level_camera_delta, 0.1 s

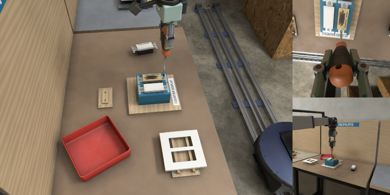R 60 474 613, 1 100 1, -26 0 97, 32. Base. Camera 700, 0 77 63, 100 0 0

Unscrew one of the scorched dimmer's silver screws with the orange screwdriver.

R500499501500584500468
